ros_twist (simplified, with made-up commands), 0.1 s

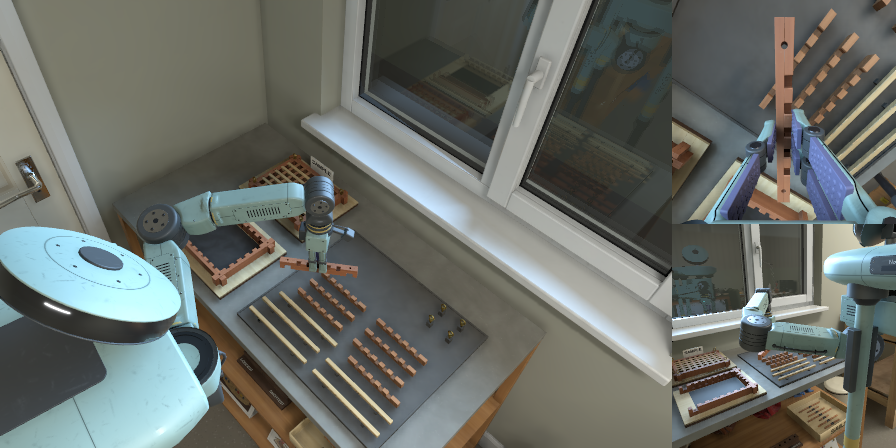R 654 174 108, 1 -1 -100, -70 -72 0, 15. Base. Camera 141 -542 1250, 41 52 -75, 81 -58 4

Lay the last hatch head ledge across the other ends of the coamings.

twist: {linear: {x: -0.089, y: 0.209, z: 0.000}, angular: {x: 0.05, y: 0.01, z: 0.52}}
gripper: {position: 0.000}
cmd_vel: {linear: {x: 0.000, y: 0.000}, angular: {z: 0.00}}
